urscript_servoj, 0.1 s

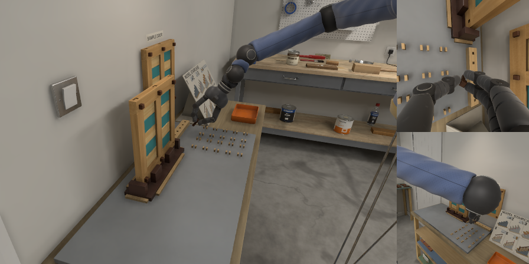R joints 60 69 -85 106 -33 -22 114, 785 -429 121, 54 18 -82, 84 -10 53, 6, tips 0 -16 177, 15 11 178, -15 14 178. Torso joints 880. Base. Camera 492 643 637, 23 -85 -46, -96 -28 4
servoj([1.0399, 1.2019, -1.4865, 1.8466, -0.5801, -0.3882, 1.9879])
rq_move(245)
set_thumb([0.000, -0.016, 0.177])
set_index([0.015, 0.011, 0.178])
set_middle([-0.015, 0.014, 0.178])
set_torso([0.880])
set_base([0.000, 0.000, 0.0000])

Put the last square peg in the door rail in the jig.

servoj([0.9202, 1.2134, -1.4878, 1.9205, -0.2659, -0.4836, 2.0366])
rq_move(250)
set_thumb([0.000, -0.014, 0.176])
set_middle([-0.015, 0.012, 0.177])
set_torso([0.881])
set_base([0.000, 0.000, 0.0002])
